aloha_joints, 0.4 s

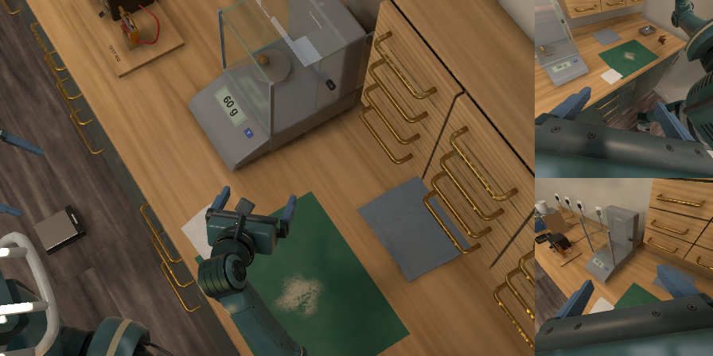R joints 22 80 33 133 -103 93 29, 384 -383 1275, 87 -7 -49, 2 -99 17, 110. L joints 66 34 -26 125 -77 88 -9, 342 48 1220, 5 -81 -59, -99 2 -12, 110. Torso joints 418. Camera -175 -531 2667, 39 9 -91, 23 -97 0
[1.153, 0.590, -0.447, 2.177, -1.335, 1.540, -0.158, 1.00, 0.385, 1.395, 0.569, 2.330, -1.797, 1.630, 0.500, 1.00, 0.418]

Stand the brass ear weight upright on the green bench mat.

[1.163, 0.587, -0.447, 2.172, -1.332, 1.544, -0.154, 1.00, 0.390, 1.410, 0.565, 2.322, -1.788, 1.622, 0.503, 1.00, 0.378]
